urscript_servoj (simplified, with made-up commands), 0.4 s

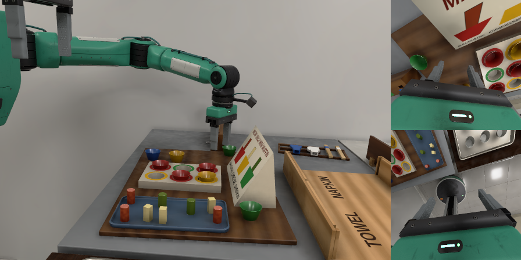R joints 117 44 -84 116 -61 103 -103, 444 -169 366, 0 0 -100, 0 -100 0, 110. L joints 90 44 -98 77 92 -82 7, 695 332 83, 0 0 -100, -43 -90 1, 60. Torso joints 647. Base. Camera 787 -683 386, -16 95 -25, 98 18 4
right: servoj([2.0361, 0.7709, -1.4625, 2.0301, -1.0709, 1.7950, -1.8058])
right: rq_move(0)
left: servoj([1.5708, 0.7684, -1.7125, 1.3411, 1.6065, -1.4306, 0.1258])
left: rq_move(116)
set_torso([0.647])
set_base([0.000, 0.000, 0.0000])

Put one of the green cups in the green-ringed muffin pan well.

right: servoj([2.0337, 0.7718, -1.4639, 2.0325, -1.0735, 1.7926, -1.8054])
left: servoj([1.5593, 0.8209, -1.7103, 1.1705, 1.6281, -1.4217, -0.0993])
set_torso([0.649])
set_base([0.000, 0.000, -0.0001])
